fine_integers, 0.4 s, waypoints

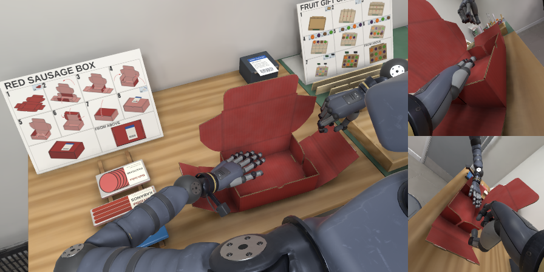R 431 -204 143, 10 21 -97, 5 97 22, 12, tips 17 28 106, 18 67 108, 6 43 76, -10 40 66, -22 39 59. L 433 55 6, 5 -42 -91, -38 83 -41, 29, tips 55 -104 74, 26 -144 97, 4 -153 102, -18 -145 97, -40 -123 85. Base. Camera -54 317 832, 65 -20 -74, -34 -94 -4
43109,-20401,14290,922,30302,3310,1180,1742,2806,10636,1780,6665,10768,612,4307,7574,-981,4010,6579,-2155,3889,5929,43328,5516,650,6091,-29716,6698,2911,5521,-10446,7381,2646,-14387,9670,437,-15327,10241,-1760,-14480,9736,-3980,-12293,8515,0,0,0

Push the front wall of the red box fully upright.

42158,-23101,16339,906,31028,4304,1138,1741,2815,10634,1801,6669,10754,610,4363,7419,-993,3996,6546,-2109,3918,5887,43101,5426,194,6060,-29615,6851,3015,5621,-10346,7481,2650,-14385,9674,442,-15339,10227,-1786,-14412,9791,-4003,-12267,8529,13,1,-1
